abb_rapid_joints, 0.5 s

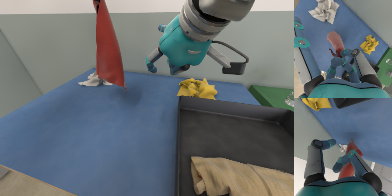R joints 67 24 -66 118 31 -89 -17, 435 22 177, 61 29 -74, -42 91 1, 49, tips 0 -31 123, -18 0 79, 0 31 123, -101 0 103. L joints 92 62 -65 112 -97 90 58, 493 202 332, 42 2 -91, 89 -22 41, 0, tips 0 -1 117, 98 0 106, 0 -13 126, 17 0 79. Torso joints 468. Base. Head 11 35. Camera 163 17 277, 80 16 -58, 20 -98 0
T_ROB_R: MoveAbsJ [66.7,24.3,-66.5,118.0,31.4,-88.9,-16.8], vmax, fine, tool0;
T_ROB_R: g_MoveTo 48.9;
T_ROB_R: Set_thumb [0.0,-31.1,122.7];
T_ROB_R: Set_index [-17.7,0.0,79.5];
T_ROB_R: Set_middle [0.0,31.2,123.0];
T_ROB_R: Set_ring [-101.5,0.0,103.2];
T_ROB_L: MoveAbsJ [92.1,61.5,-64.7,111.9,-97.1,90.1,57.7], vmax, fine, tool0;
T_ROB_L: g_MoveTo 0.0;
T_ROB_L: Set_thumb [0.0,-0.6,117.2];
T_ROB_L: Set_index [98.0,0.0,106.4];
T_ROB_L: Set_middle [0.0,-12.7,126.2];
T_ROB_L: Set_ring [17.2,0.0,79.1];
Set_torso [467.7];
Set_base [0.0,0.0,0.0];
Set_head [11.5,35.4];

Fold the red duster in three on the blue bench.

T_ROB_R: MoveAbsJ [64.8,26.0,-68.4,120.0,28.7,-84.9,-18.6], vmax, fine, tool0;
T_ROB_R: g_MoveTo 49.4;
T_ROB_R: Set_index [-17.8,0.0,79.2];
T_ROB_R: Set_middle [0.0,31.0,122.8];
T_ROB_R: Set_ring [-101.4,0.0,102.9];
T_ROB_L: MoveAbsJ [92.9,58.7,-64.0,109.6,-96.1,91.8,72.3], vmax, fine, tool0;
T_ROB_L: g_MoveTo 0.1;
T_ROB_L: Set_thumb [0.0,-1.1,115.8];
T_ROB_L: Set_index [97.6,0.0,107.0];
T_ROB_L: Set_middle [0.0,-9.3,124.9];
T_ROB_L: Set_ring [17.3,0.0,79.6];
Set_head [11.4,35.5];
